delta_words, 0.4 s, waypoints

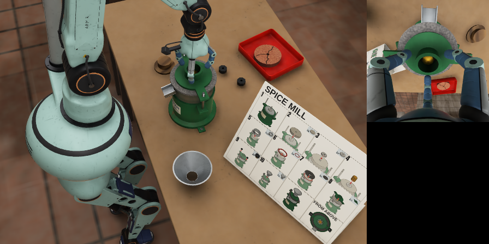R 36 1061 961, 1 100 1, 15 -1 99, 76, tips 0 -46 147, 40 23 147, -40 23 146. Base. Camera 1275, 0 82 58, 100 0 0

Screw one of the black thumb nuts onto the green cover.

R up 24 open 1i500500500m500500500 B500500500
